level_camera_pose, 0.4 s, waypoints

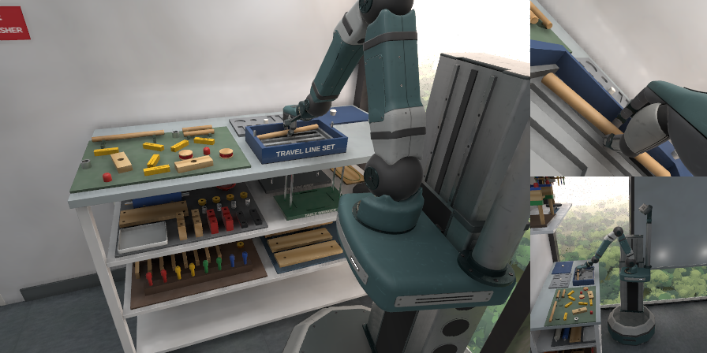R 85 423 1099, -9 93 37, -34 -37 86, 5, tips 15 32 124, 16 59 125, 6 45 62. Base. Camera 460, 0 49 87, 100 -1 0
R521606525491593537466463586005t500500500i500500500m500500500 B500500500

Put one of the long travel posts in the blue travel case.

R521606525492593537465463586000t500506498i500495499
